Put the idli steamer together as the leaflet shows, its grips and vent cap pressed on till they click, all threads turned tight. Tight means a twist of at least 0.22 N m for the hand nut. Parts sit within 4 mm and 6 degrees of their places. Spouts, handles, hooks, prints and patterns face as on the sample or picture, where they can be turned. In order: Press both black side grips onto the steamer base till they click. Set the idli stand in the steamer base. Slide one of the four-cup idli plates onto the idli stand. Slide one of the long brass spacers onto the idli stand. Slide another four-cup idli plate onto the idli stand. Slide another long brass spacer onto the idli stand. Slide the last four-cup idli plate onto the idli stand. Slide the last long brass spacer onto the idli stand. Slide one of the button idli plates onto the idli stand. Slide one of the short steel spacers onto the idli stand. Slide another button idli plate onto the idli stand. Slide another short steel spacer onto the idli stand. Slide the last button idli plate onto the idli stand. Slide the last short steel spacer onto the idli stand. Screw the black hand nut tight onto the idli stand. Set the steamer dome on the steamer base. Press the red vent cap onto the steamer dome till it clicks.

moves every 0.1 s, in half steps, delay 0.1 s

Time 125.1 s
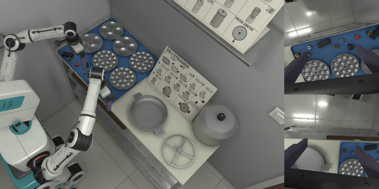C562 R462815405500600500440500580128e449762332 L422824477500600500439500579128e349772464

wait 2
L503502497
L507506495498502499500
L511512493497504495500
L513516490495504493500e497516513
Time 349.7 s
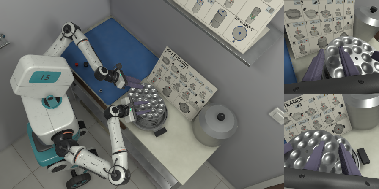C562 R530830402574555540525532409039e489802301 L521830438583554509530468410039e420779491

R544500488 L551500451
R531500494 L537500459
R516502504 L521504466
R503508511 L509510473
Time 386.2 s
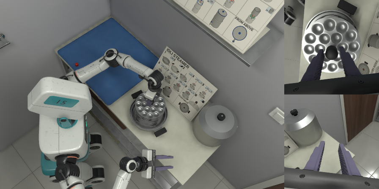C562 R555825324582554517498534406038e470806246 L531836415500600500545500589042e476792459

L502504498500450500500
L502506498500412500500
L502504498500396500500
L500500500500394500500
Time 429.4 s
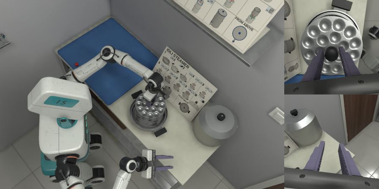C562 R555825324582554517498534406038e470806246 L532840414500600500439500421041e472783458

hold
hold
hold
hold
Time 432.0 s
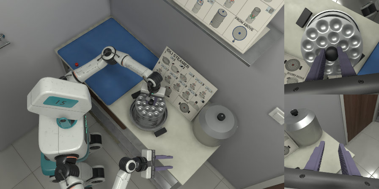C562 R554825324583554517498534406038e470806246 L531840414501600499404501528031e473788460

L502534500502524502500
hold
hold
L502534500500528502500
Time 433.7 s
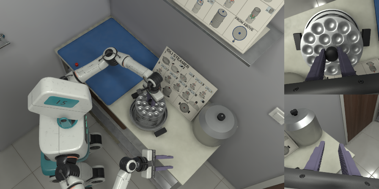C562 R555825324582554517498534406038e470806246 L531840414501600499444501583031e474791460

hold
hold
hold
L502498502502496500516
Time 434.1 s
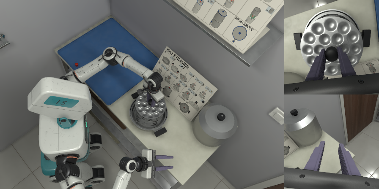C562 R555825324582554517498534406038e470806246 L531840414500600499443501582031e474790460

hold
hold
hold
hold
hold
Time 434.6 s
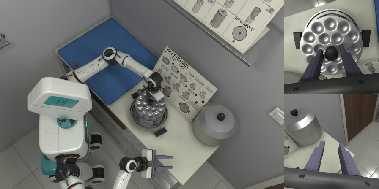C562 R555825324582554517498534406038e470806246 L531840414500600500442500581047e474789460

L500502498500500500500
hold
hold
hold
L500482500
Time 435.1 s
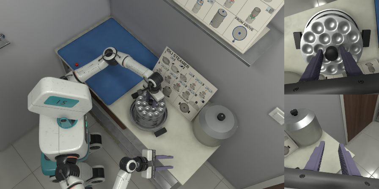C562 R555825324582554517498534406038e470806246 L532840414500600500442500581047e474789460

L500462500
L500450500
L500448502
L500458502
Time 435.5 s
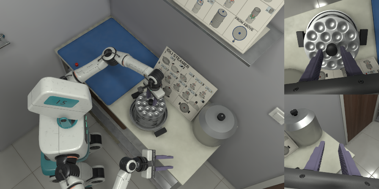C562 R555825324582554517498534406038e470806246 L532831414500600500441500581047e474787458

L498472500e494480487
L500488500
hold
hold
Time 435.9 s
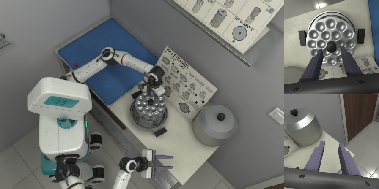C562 R555825324582554517498534406038e470806246 L531826414500600500442500581047e473783455

L500500500
hold
B500500503
B500500512
B500500525
B500500538
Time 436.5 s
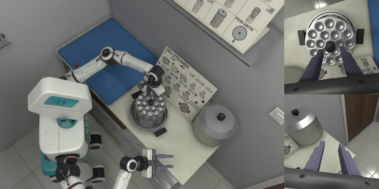C562 R556825328582554520500534406038e474806248 L530826417500600500440500580047e469783458

R501500504 B500500549
L499500502 B500500559
B500500566
R499500502 L499500502 B500500571
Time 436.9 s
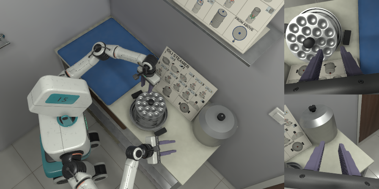C562 R560825349579554530513534407038e489806258 L522826434500600500429500571047e458783465

B500500573
B500500573
B500500571
B500500566
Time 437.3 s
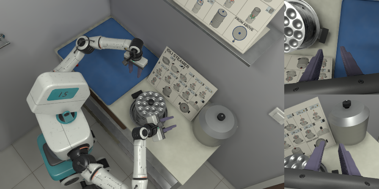C562 R560825384570554547533534412038e511806279 L504826458501600500415501553047e435783474

B500500558
B500500549
R500500497 B500500539
B500500526
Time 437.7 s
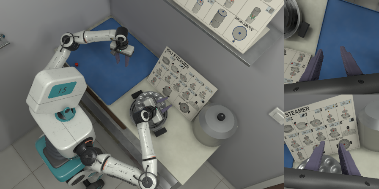C562 R554825412560554559549534419038e525806300 L486826475501600500407501537047e415783477

R501500496 L501500499 B500500513
L503500497
hold
R500500500
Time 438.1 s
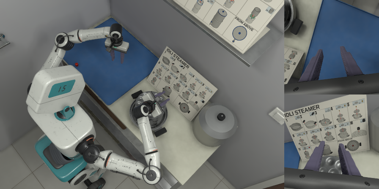C562 R552825419557554562553534422038e529806305 L481826478500600500405500532047e409783477

hold
hold
R504500499500500500526
R526498492499500499500
R550496486494502497500
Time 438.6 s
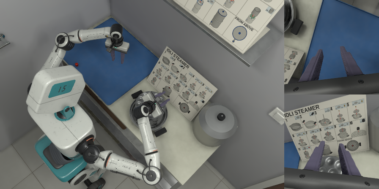C562 R552825418557554562553534422038e528806305 L481826478500600500405500532047e409783477

R573496478493504496500
R590496473492504494500
R596494470489502494500
R596492470489504494500
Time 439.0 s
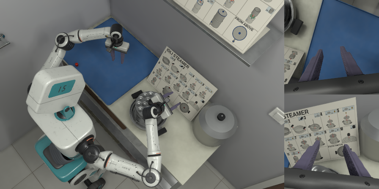C562 R570824413560556557552527419064e528808303 L481826478500600500405500532047e409783477

R597492469490504493500e499494499
R597494472490504493500
R598492470490504493500
R597496472490504493500
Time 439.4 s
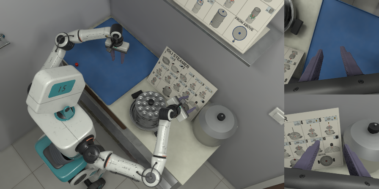C562 R592822406564557551551518416064e528807304 L481826478500600500405500532047e409783477

R597494469490504493500
R597492469490504493500
R597492472492504494500
R596494473490504493500
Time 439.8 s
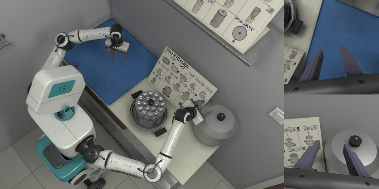C562 R614821400568558545550509414064e530806310 L481826478500600500405500532047e409783477

R588494474490504493500
R579492475492504494500
R560494482495504494500
R539496488
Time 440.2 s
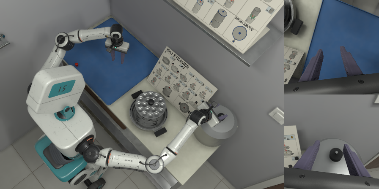C562 R631820394571558540548502412064e532805318 L481826478500600500405500532047e409783477

R519498496
hold
hold
hold
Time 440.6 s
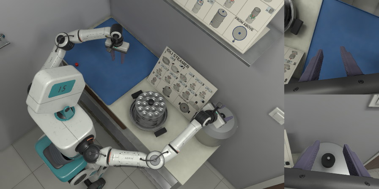C562 R636819393572557539547500412064e532805322 L481826478500600500405500532047e409783477

R496524501499498499500
R491548503499496499500e499514476
R496560501
R499558501
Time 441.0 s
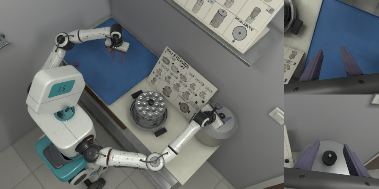C562 R635825393572557539548499412064e532807319 L481826478500600500405500532047e409783477

R500548500
R500534500
R499516499
hold
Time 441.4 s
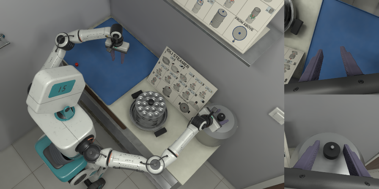C562 R635836393572557540549499413064e532811316 L481826478500600500405500532047e409783477

R500500500
R501500501501500501460
R500500500501500501460
R500500500500500500460
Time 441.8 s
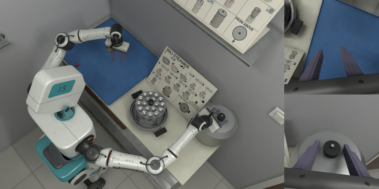C562 R635836393572557540549500413064e532811316 L481826478500600500405500532047e409783477

hold
hold
R500500500500500500460
R500500500500500500490
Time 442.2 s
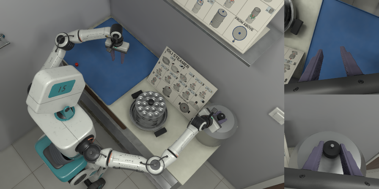C562 R635836393572557540549500413042e532811316 L481826478500600500405500532047e409783477

R500500500500500500490
R500500500500500500490
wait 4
R500476500
R500448500
R499410501
R494390503
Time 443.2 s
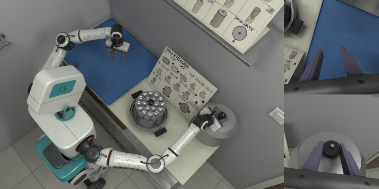C562 R635827393571558539549500413042e532807319 L481826478500600500405500532047e409783477

R496394501
R500410500
R500434500
R499454501
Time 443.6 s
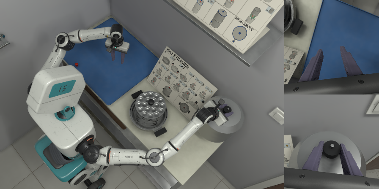C562 R635810393571558540549500413042e532801324 L481826478500600500405500532047e409783477

R500476500
hold
R499496499
hold
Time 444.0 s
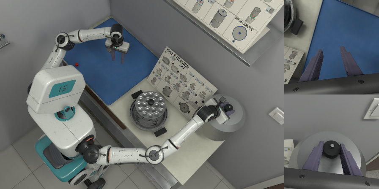C562 R635806393572557540549500413042e531798327 L481826478500600500405500532047e409783477

hold
hold
R496492498
hold
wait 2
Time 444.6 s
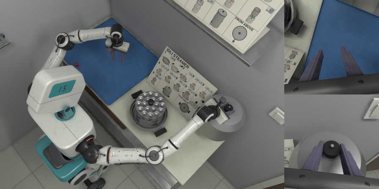C562 R635806393572557540548500413042e531798326 L481826478500600500405500532047e409783477

B500500498
B500500489
B500500472
R499496493 L500498497 B500500458
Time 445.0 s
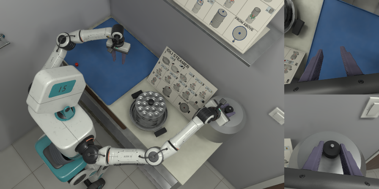C562 R636806385573557537545500411042e530798321 L485826476500600500407500536047e414783477

L501498496 B500500456
B500500466
B500500484
R496492512 L495500506
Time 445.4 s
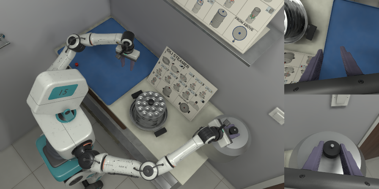C562 R637806360576558529536500407042e525799309 L496826466500600500411500545047e424783476

R497492510
L497500500
hold
hold
